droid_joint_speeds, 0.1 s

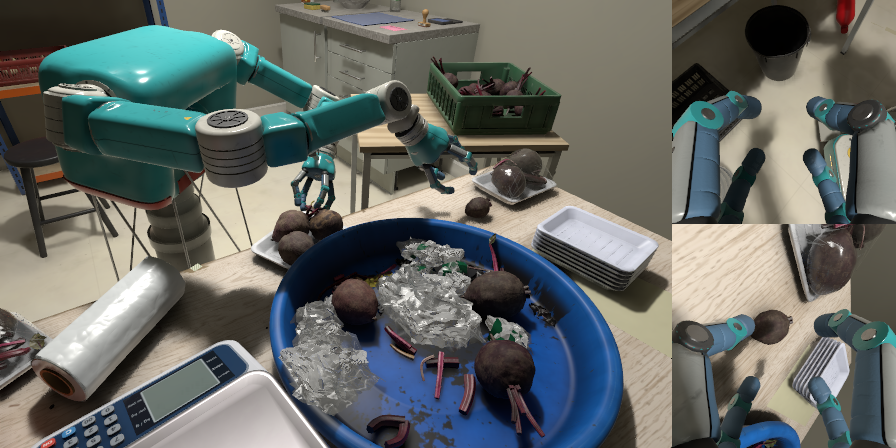R joints 95 34 -69 67 -119 55 -94, 730 -59 817, 68 26 -69, 71 -50 50, 63, tips 0 -38 123, 38 0 123, 0 38 123, -38 0 123. L joints 60 33 -55 107 -102 57 -67, 416 -46 684, -5 -74 -68, -74 -43 52, 50, tips 0 32 123, 32 0 123, 0 -32 123, -32 0 123. Torso joints 220. Camera 668 -835 1203, -19 80 -57, 97 23 0

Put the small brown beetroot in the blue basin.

[-0.02, -0.15, -0.04, -0.30, -0.03, -0.09, -0.04, 0.51, 0.000, 0.000, 0.000, 0.000, 0.000, 0.000, 0.000, 0.000, 0.000, 0.000, 0.000, 0.000, 0.00, 0.00, 0.00, 0.00, 0.00, 0.00, 0.00, 0.60, 0.000, 0.000, 0.000, 0.000, 0.000, 0.000, 0.000, 0.000, 0.000, 0.000, 0.000, 0.000, 0.000]
